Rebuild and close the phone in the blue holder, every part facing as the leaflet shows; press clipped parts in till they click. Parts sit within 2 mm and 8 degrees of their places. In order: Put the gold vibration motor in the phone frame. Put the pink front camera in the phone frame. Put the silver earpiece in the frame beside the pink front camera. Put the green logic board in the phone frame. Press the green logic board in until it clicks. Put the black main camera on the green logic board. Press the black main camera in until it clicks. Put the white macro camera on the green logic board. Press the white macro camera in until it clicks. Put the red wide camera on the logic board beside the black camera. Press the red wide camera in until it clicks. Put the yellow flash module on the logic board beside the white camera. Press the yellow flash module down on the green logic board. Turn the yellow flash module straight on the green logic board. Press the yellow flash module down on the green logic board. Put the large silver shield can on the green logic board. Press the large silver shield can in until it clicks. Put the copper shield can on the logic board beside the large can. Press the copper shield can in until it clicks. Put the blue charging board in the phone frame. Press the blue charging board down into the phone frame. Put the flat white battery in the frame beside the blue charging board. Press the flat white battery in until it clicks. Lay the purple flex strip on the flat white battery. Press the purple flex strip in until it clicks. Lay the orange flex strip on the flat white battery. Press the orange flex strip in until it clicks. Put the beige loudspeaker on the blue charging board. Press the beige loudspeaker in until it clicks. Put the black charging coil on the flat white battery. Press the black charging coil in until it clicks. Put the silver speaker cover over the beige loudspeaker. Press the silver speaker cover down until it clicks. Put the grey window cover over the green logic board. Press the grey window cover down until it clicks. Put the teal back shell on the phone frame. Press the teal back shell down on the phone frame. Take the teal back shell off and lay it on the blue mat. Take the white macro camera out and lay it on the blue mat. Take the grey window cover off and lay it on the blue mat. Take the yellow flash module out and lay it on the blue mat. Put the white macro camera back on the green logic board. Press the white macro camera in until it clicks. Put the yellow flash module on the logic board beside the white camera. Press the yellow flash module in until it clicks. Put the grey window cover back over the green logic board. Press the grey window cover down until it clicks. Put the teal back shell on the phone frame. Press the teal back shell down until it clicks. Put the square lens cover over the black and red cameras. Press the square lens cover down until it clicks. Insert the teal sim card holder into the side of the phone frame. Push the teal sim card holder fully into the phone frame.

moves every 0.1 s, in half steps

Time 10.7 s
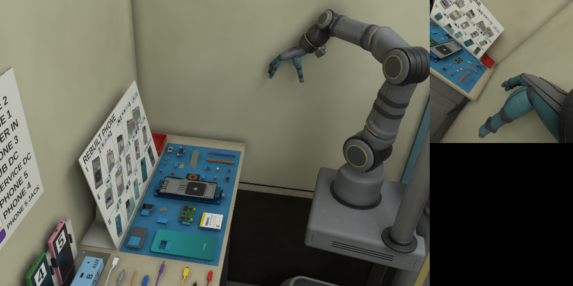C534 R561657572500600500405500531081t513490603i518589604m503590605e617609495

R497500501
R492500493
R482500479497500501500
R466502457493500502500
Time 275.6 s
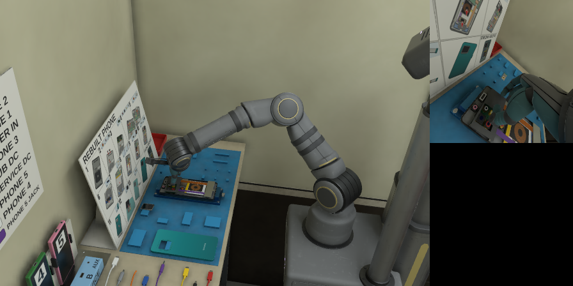C534 R474720519487599500517503598011t514523591i514555592m505536562e551652512

R497492476482498503500t500502500
R498496474482498503500t499495499i500496498m500500499
R499498479485498501500t499495500i500498500m500500501
R499498485487498500500t500502500
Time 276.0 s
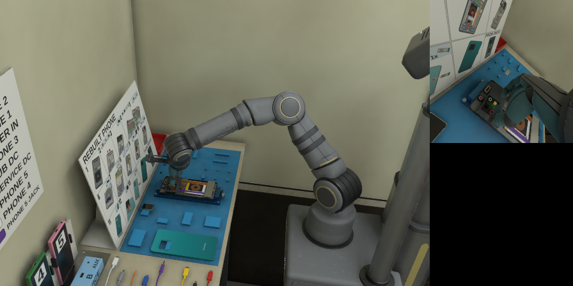C534 R473720514485598490516512598011t514521590i515553591m505536562e552651513

R499500491t501503500m500500501
Rt501504500
Rt500500499i500498499m500500499
Rt500502499i500497499m500500498
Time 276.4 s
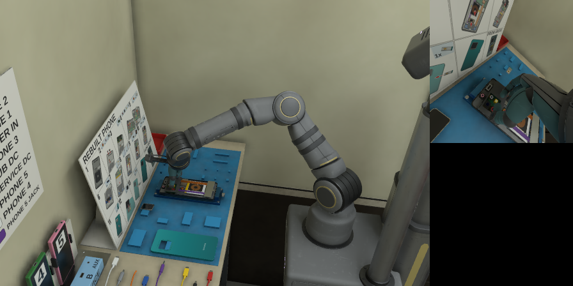C534 R473720513486598487516515598008t514524590i515552591m505536562e552652513

Rt500500499i500499500m500501500
Rt500502499i500498499m500500499
R500502500t500501500i500502500m500500501
R500510500500498500500t500501501
R500516500500496500500
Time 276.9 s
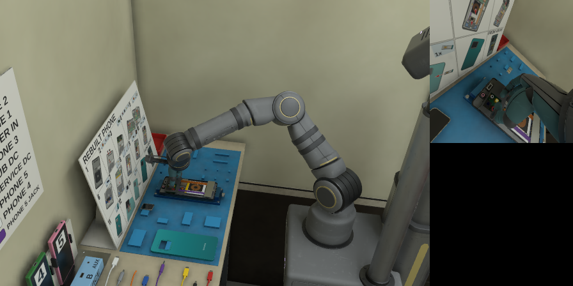C534 R473720513486598487515515598006t514526590i515552591m505536562e552652513

R500516500
R499512502
hold
R499504502500504500500
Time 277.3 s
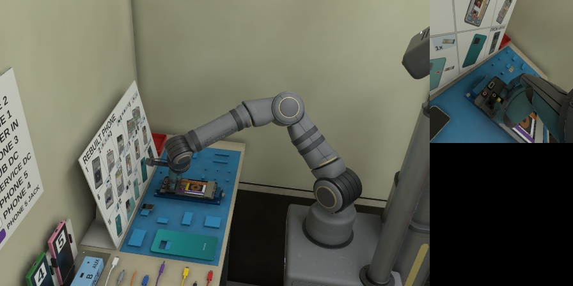C534 R473723513486598487514515598006t514526591i515553591m505536562e551652514

R498504499500510500500
R498508499500512500500i499500501
R498514499i499501502
R499522497
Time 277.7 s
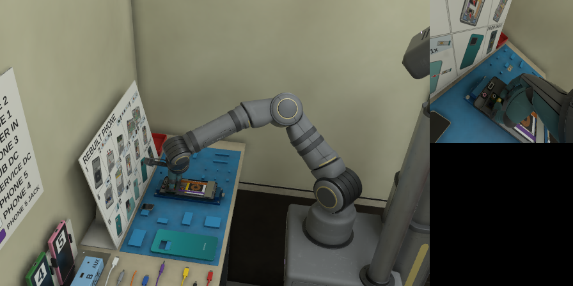C534 R473723513485598489519514597005t514526591i515551590m505536562e550653513

R499528496
R499532496
Ri499504504
Ri499504505
R497528495i498505506
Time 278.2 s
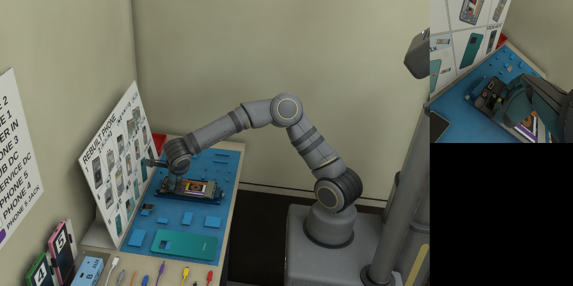C534 R473724513484598490519513597005t515526590i515550589m505536562e550653513

R497522495
R497512495i498506507
R499500497
R499492497i498507506
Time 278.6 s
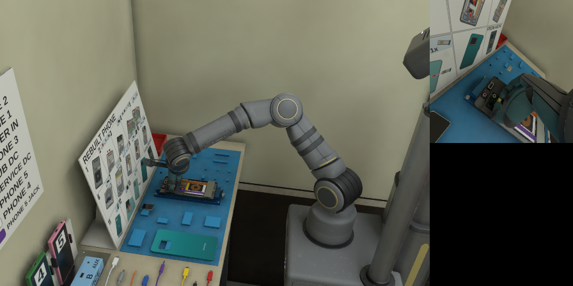C534 R473723513485598490519513597006t515526591i515551591m505536562e550653513

R498486499
R499480502
R499480502
Ri501498498
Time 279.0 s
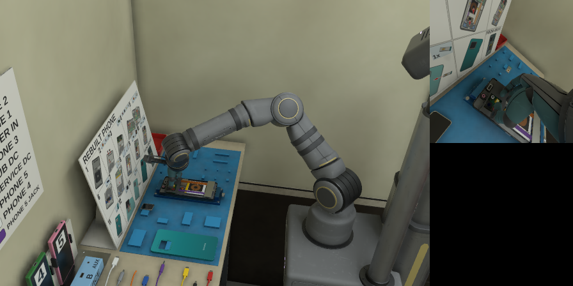C534 R473720513485598488519515597009t514526591i514557596m505536562e551652512

Ri501496496
hold
hold
Ri500499499
R501496498t499493500i499506500
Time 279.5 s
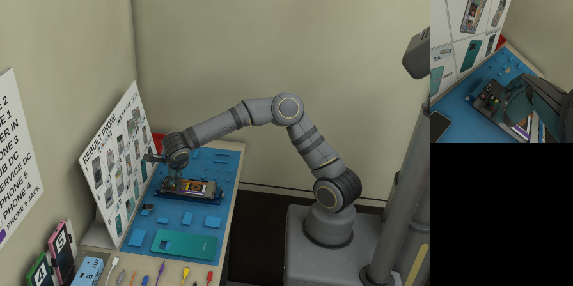C534 R473719513485598488519515597007t514526591i515554592m505536562e551652512

R501490496t499488500i499511500
R503482490t498484501i498516501
R504478480501500498500t499483507i499518507
R507478466503500497500t499484511i499518513
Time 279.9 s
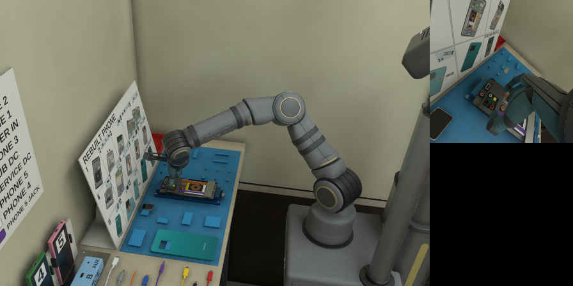C534 R473716510486598488519514597034t513508595i513573597m505536562e551651512

R509480453504498495500t500482511i500515511
R512482445504498495500t502485507i501510505
R514486439504498495500t501490502i501507500
R514490437504500495500t499495500
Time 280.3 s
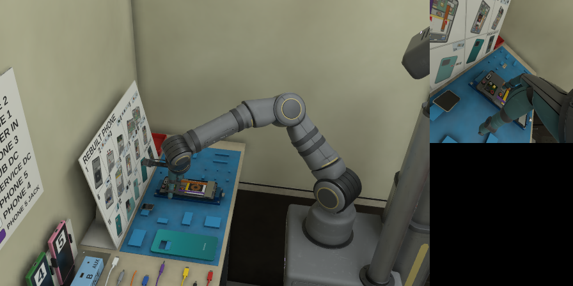C534 R476713500488599491519511598059t514491604i513588604m505536562e551649508

R513492435504498495500t499498499
R513496435504498493500
R513498435504498493500
R515500435504500493500
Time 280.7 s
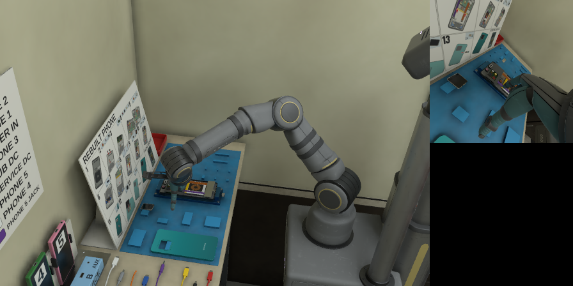C534 R478713490492599493518508598061t513489603i513589604m505536562e548649503

R515502435504500495500
R515504435504498495500
R513508435504498495500
R513510435504498495500e473518472
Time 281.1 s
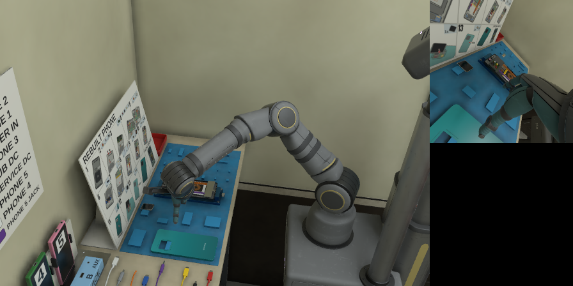C534 R481714477495600496518504598061t513489603i513589604m505536562e544651498

R512514437506500494500e471522472
R514516439
R512520443504498495500
R512524449503498497500e485510463
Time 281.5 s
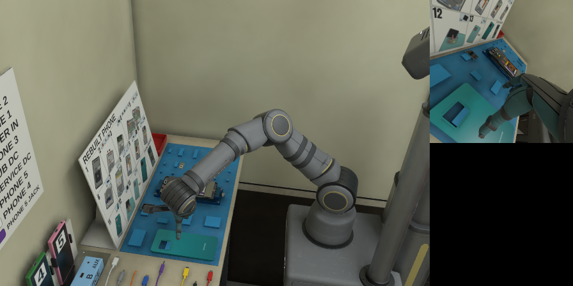C534 R483716467498600499517501598061t513490603i513589604m505536562e540654492

R509526459503498497500e489508463
R506526468501500496500
R505524478
R502522488501500498500
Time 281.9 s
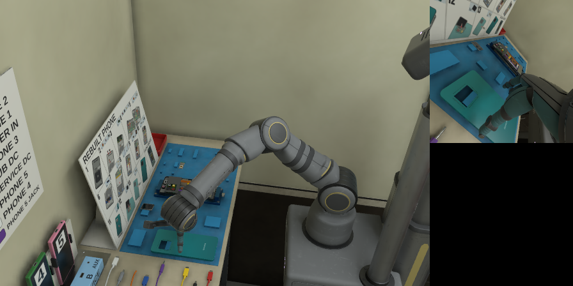C534 R485722460500600501517499599061t513490603i513589604m505536562e537656487

R502516494
R501510498
R502506501
hold
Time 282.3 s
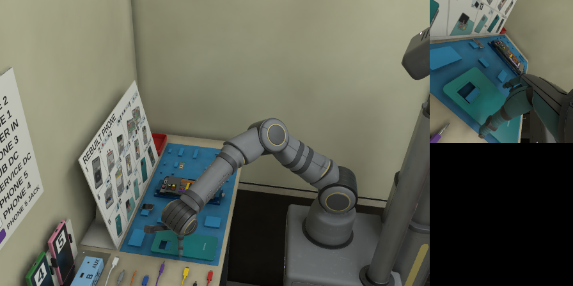C534 R485724460500600501517499599061t513490603i513589604m505536562e537657486

hold
R499500502
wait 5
Rm500500501
Ri501500500m499501510
Ri503500500m498511528
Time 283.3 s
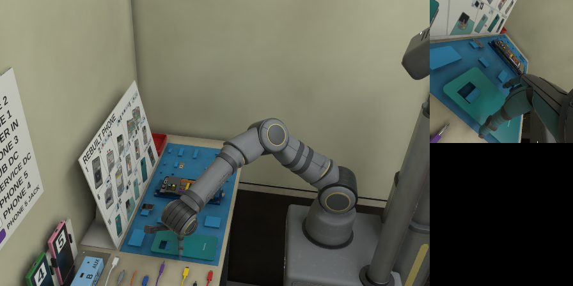C534 R485724460500600501517499599061t513490603i514589604m505536568e537657486

Ri504500500m498537540
Rm499549532
Rm500539515
Rm500522502
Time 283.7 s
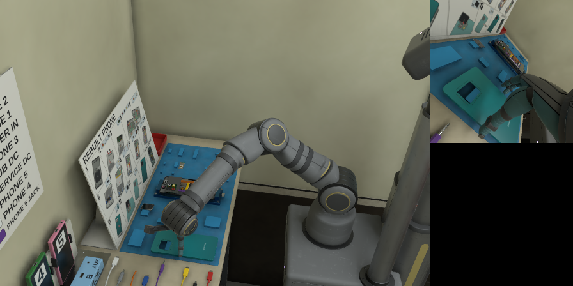C534 R485724460500600501517499599081t513490603i517589604m504582605e537657486

Rm500511499
Rm500506500
hold
hold
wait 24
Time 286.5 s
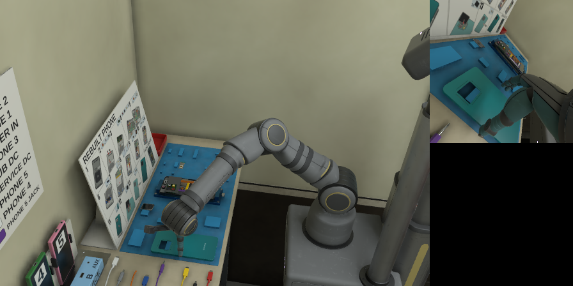C534 R485724460500600501517499599081t513490603i517589604m503589605e537657486

R499508502
R500516500
R500520500
R500516500
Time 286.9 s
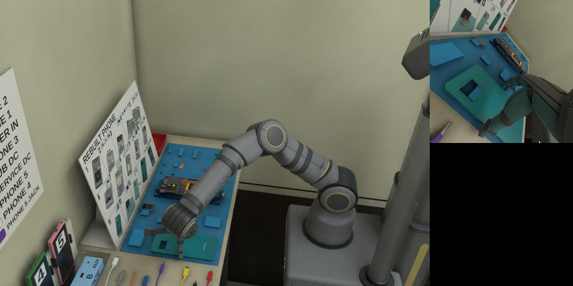C534 R485727460500600501517499599081t513490603i517589604m503589605e536658486

R499510502
R499508502
hold
hold
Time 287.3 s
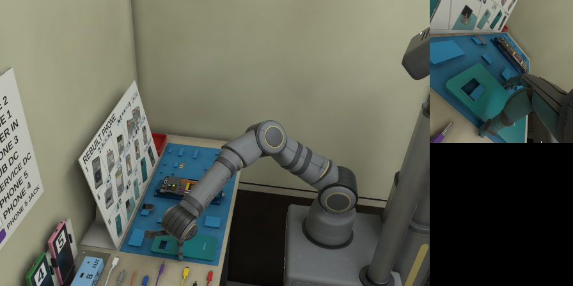C534 R485728460500600501517499599081t513490603i517589604m503590605e535659486

Rt500506501i500494501m500497500
Rm500494500
Rt500505501
Rt500505501i500496501m500499500
Rt500509502i500493502m500499501
Rt500511502i500491502
Rt500511502m500498501
R501496503t500511502i500491502
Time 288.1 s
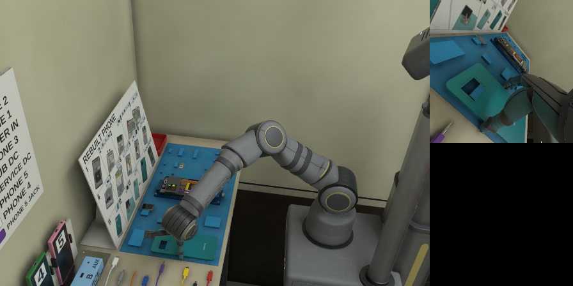C534 R485728460500600501517499599080t513494604i518586605m504587605e535659486

R501492503
R501476509
R499462521499498502500m500498500
R500450551
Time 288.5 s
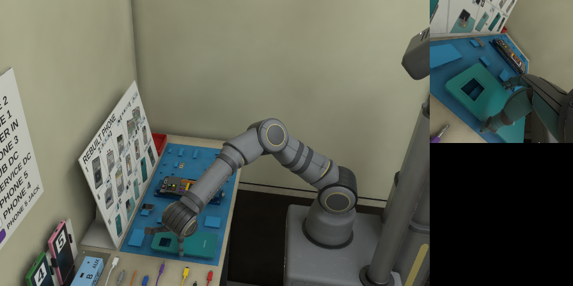C534 R485724461500600501516499599080t513494604i518586605m504587605e537657487

R501448580501500503500
R501456606
R502466616501500504500
R502478623
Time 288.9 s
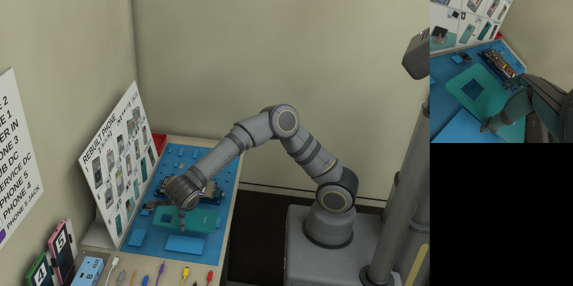C534 R485717477498600501516499599080t513494604i518585605m504587605e545649495

R501486625501500504500
R501494625
R501502620501502504500
R502508608
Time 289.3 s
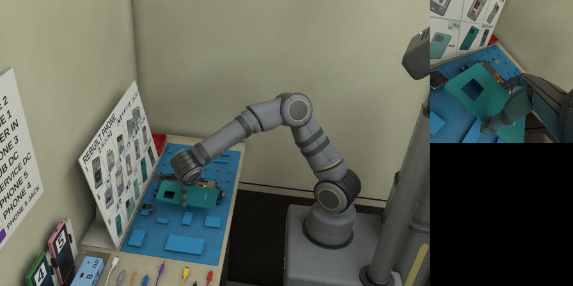C534 R485715497496600501516499599080t513494604i518585605m504587605e554645502

R501514593e522498530
R500514563501500503500e511502525
R500516538t502511501
R501512517
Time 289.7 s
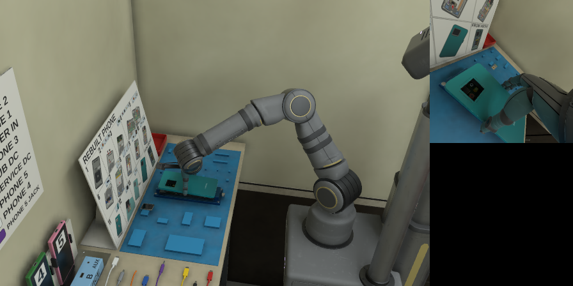C534 R485718512494600501517500599080t513494604i518585605m504587605e556645506

R501508511
hold
hold
R499500502t499510502i499491502
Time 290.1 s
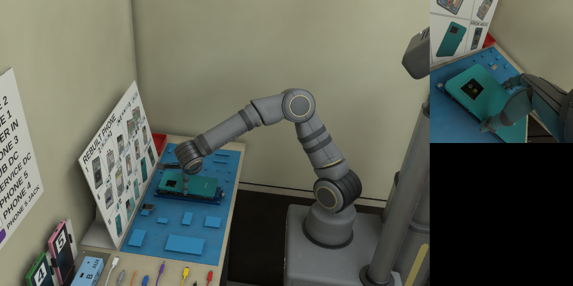C534 R485719513494600502517499599079t514495604i518586605m504587605e556645507

hold
hold
hold
hold
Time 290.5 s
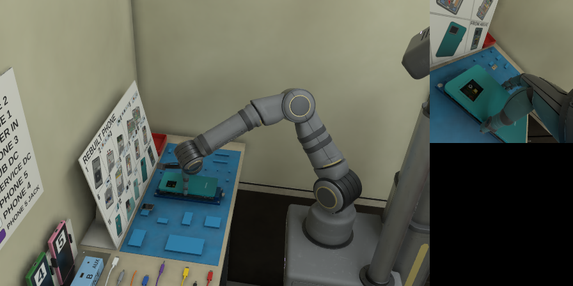C534 R485719514494600502517499599080t513494604i517585605m504587605e556645507

R500504500
R500508500501500503500
R500510500
R500510500501500503500
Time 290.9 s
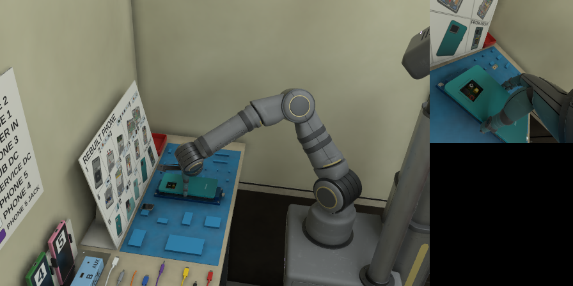C534 R485720514493600502517499599080t513494604i517585605m504587605e556645507

R500510500
R500508500
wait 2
Rt500509501i500493501
Rt500503500i500498500m500499500
Rt500499500i500501500m500501500
Rt500499500m500502500
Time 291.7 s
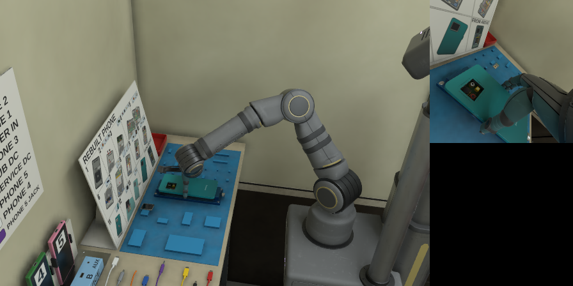C534 R485721513493600503517499599081t513492604i517587604m504587605e556645507

R500502500t500498500i500502500m500503500
Rt500498500i500502500
Rt500497499i500503499
hold
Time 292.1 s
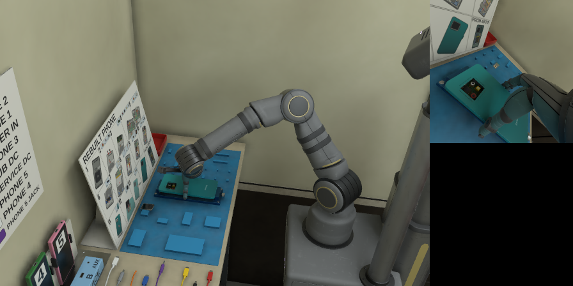C534 R485722513493600503517499599081t513489603i517589604m504589605e556645507

Rt500499500i500501500
hold
hold
R499496502
R499492502t500501500
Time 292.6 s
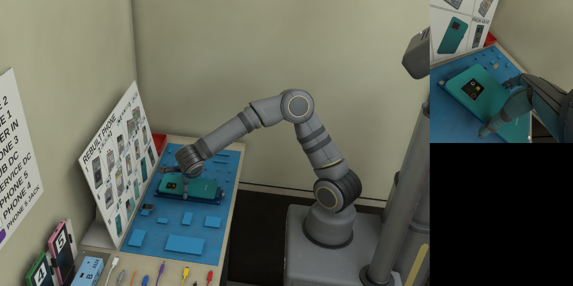C534 R485722513493600503517499599081t513489603i517590604m504589605e556645507

R499486502i500499500
R500484500
R500484500
R500486500
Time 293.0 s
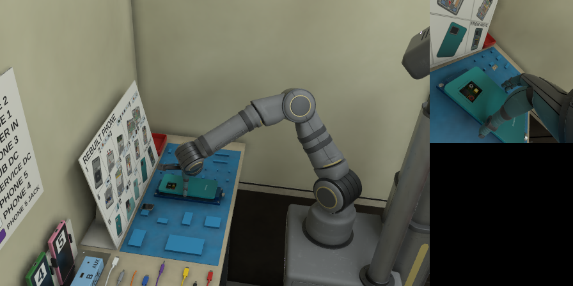C534 R485719513493600503517499599081t513489603i517589604m504589605e557645506

R500490500
hold
hold
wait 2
Rm500494500
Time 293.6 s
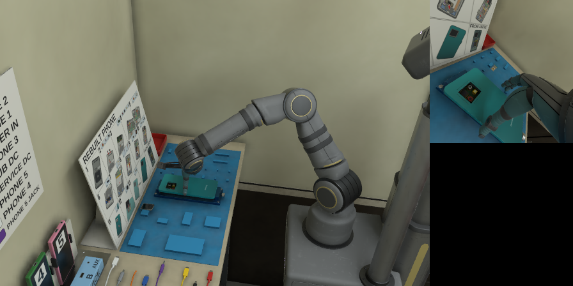C534 R485718513493600503517499599081t513489603i517589604m504589605e557644506

Ri498500500m500472495
Ri497500500m501453477
Ri496500500m501456464
Rm503475466
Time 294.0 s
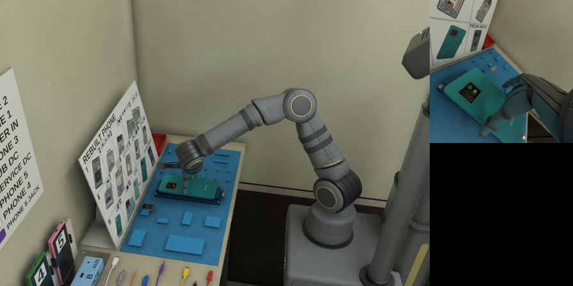C534 R485718513493600503517499599063t513490603i514589604m505541579e557644506

Rm502492480
Rm500498492
Rm500499495
Rt500507501i500497501
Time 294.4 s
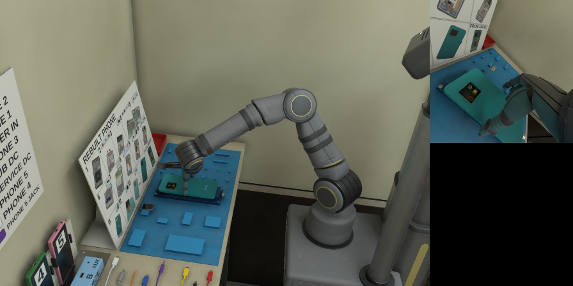C534 R485718513493600503517499599061t513490603i513589604m505537564e557644506

Rt500510498i500492501
R500500500497500501500t500514493i500489497
Rt500514487i500488491
R500498500497500501500t500511489i500488487
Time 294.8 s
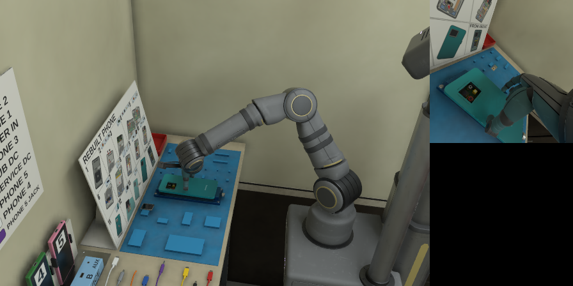C534 R485718513492600502517500599036t513507595i513574599m505537563e557644506

R501500498497500501500t501511493i500490490
R499500497496500501500t501511497i500490494
R499500497495498503500t501508499i501490498
R499500497495498503500t500506499i501489499
